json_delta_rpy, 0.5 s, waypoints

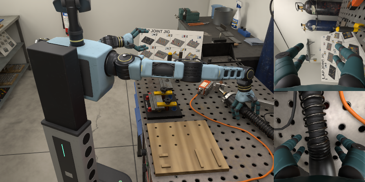R 346 -761 26, -5 -24 -97, -59 79 -16, 88, tips 19 -52 130, 19 51 129, -19 51 129, -19 -49 130. L 459 -157 294, 71 -70 -2, -4 -1 -100, 79, tips 19 48 131, 19 -48 131, -19 -47 131, -19 47 131. Base. Camera -774 -692 777, 77 37 -53, 43 -90 -1

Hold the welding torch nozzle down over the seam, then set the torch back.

{"right": {"position": {"x": -1.2, "y": -0.9, "z": 1.8}, "rotation": {"roll": 0.1, "pitch": 0.3, "yaw": -0.1}, "grip": 0.67, "thumb": {"thumb_x": 0.0, "thumb_y": 7.0, "thumb_z": 1.0}, "index": {"index_x": 0.0, "index_y": -6.0, "index_z": 1.0}, "middle": {"middle_x": 0.0, "middle_y": -8.7, "middle_z": 1.9}, "ring": {"ring_x": 0.0, "ring_y": 3.8, "ring_z": 0.6}}, "left": {"position": {"x": 0.5, "y": -1.7, "z": 0.1}, "rotation": {"roll": 0.1, "pitch": 0.0, "yaw": 0.0}, "thumb": {"thumb_x": 0.0, "thumb_y": 0.0, "thumb_z": -0.5}, "index": {"index_x": 0.0, "index_y": 0.1, "index_z": 0.7}, "middle": {"middle_x": 0.0, "middle_y": -0.1, "middle_z": 0.0}, "ring": {"ring_x": 0.0, "ring_y": 0.8, "ring_z": -0.1}}}
